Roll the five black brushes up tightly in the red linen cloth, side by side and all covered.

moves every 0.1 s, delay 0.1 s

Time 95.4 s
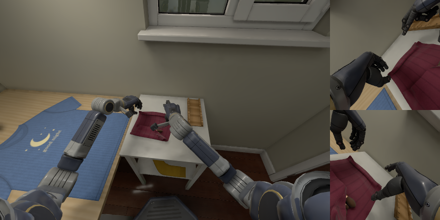C549 R504632358493591542484458589096t523493625i524607624m507608625r490540571l478539566e569627268 L459632367512597521452525416020t515471625i521436625m504436626r487435622l472433609e411615268

R500503504495501500500t495511500i500490501m500489499 L503503504497499502500t500504500i500496500m500496500r500496500l500496500
R500507512488502499500i500488501m500488500 L506508510493498504500
R500509518484503498500t499511500i500488500m500488500 L507510515490497505500
R501509519483503498500t500511500i500489500m500488500 L507511516490496505500
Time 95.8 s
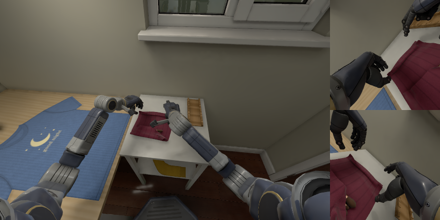C549 R504633360494593537485463592087t515497625i524599626m506600625r490540566l478539560e569624275 L460633369510598518453521414025t515473625i521433625m504433626r487433622l472431609e412613273

R500509517484503498500t500513500i500488500m500488500 L507511514491496505500
R500509515484503498500t500512500i500488500m500488500e492477532 L506511510492496505500
R500509512487503498500t500510500i500488500m500488500e492481525 L504509507495497503500
R500509509491502499500t500509500i500488500m500488500e493488515 L502508503498499501500
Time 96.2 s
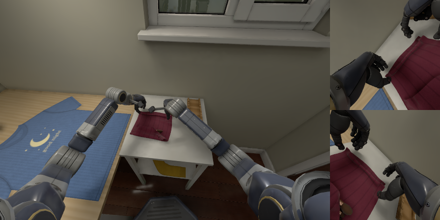C549 R504639367499600508489491599054t515513625i524582625m506583625r490540566l479539560e566614290 L463640375501600502457502410028t515475625i521432625m504432626r487431622l472430609e415606284

R500511504t500509500i500493500m500490500e496496506 L501508501
R501511501499500500500t500503500i500495500m500495500 L501508499
R501508499t500503500i500497500m500497500 L501506499
Rt500503499i500497499m500498499
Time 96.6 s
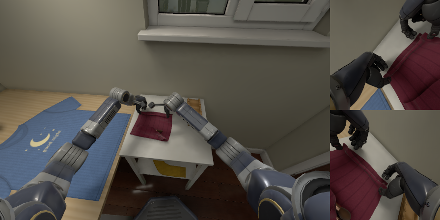C549 R504643370500600500491500600033t515523625i524571625m506570625r490540566l479539560e565612293 L463643376500600500458500409028t515475625i521432625m504432626r487431622l472430609e417606285

R500500499t500501500i500499500m500499500
Rt500504499i500498499m500498499
Rt501510498i500495499m500495499r500501498l501501498
Rt500500501i500500501m500500501r500501500l501500500
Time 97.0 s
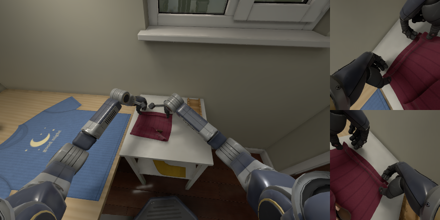C549 R504644370500600500491500600028t515525624i524568625m506568625r490540566l479539560e564612293 L464644377500600500458500409028t515475625i521432625m504432626r487431622l472430609e417606285

Rt500497501i500502501m500502501r500500501
R500499500l500500501 L500498498
hold
L500499499
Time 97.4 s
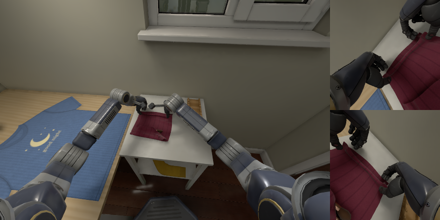C549 R504644370500600500491500600027t515526625i524568625m506568625r490540566l479539560e564612293 L464644376500600500458500409028t515475625i521432625m504432626r487431622l472430609e417606285

R500499499
hold
R500500499 L502500499
R499505499 L506504498
R498509500 L509508497
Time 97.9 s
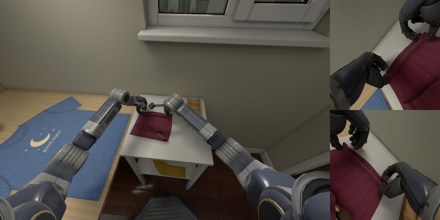C549 R503645370500600500491500600028t515526625i524568625m506568625r490540566l479539560e564612293 L464644376500600500458500409028t515475625i521432625m504432626r487431622l472430609e417606285

R498509500 L506509498
R499507499501501500500 L502508499
R501507499 L501508499
R501506499500500500500 L500507499
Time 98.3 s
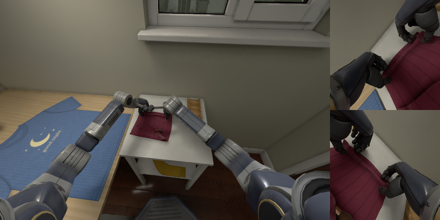C549 R503649370500600500491500600028t515526625i524568625m506568625r490540566l479539560e563613292 L466648376500600500458500409028t515475625i521432625m504432626r487431622l472430609e418607284

R501503499 L500504499
hold
R500501499 Lm500499500
hold
Rt500506500i500495500m500495500 Lt500494500i500505500m500505500r500506500l500505500
R500501498 L500501498
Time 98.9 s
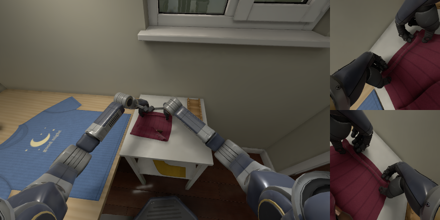C549 R503650371500600500491500600027t515526624i524568625m506568625r490540566l479539560e563613292 L466650376500600500458500409028t515475625i521432625m504432625r487431622l472430609e419608284

R501501497t500506500i500495500m500495500 L499501497t500494500i500505500m500505500r500506500l501505500
R501501497t500505500i500495500m500495500 L499501496t500495500i500505500m500505500r500506500l501505500
R501501497t500505500i500495500m500495500 L499501497t500495500i500505500m500505500r500506500l500505500
R501501497t500505500i500494500m500495500 L499501497t500495500i500505500m500505500r500506499l500505500
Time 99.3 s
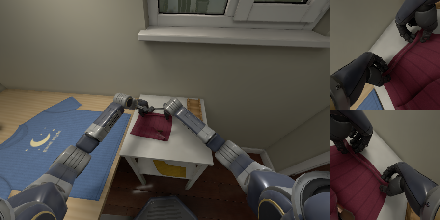C549 R503650370500600500491500600017t515531625i524563626m506563625r490540566l479539560e564614292 L466650376500600500458500409017t515469625i521437625m504437625r487438622l472435609e419608284

R501501497t500505500i500494500m500495500 L498501497t500494500i500505500m500505500r500506499l500505500
R501501496t500506500i500494500m500495500 L498501497t500494500i500506500m500505500r500506500l500505500
R501501496t500506500i500493500m500495500 L498501497t500493500i500506500m500505500l500505500
R501501496t500506500i499493499m500495500 L498501496t500493500i500507500m500506500r500505500l500505500
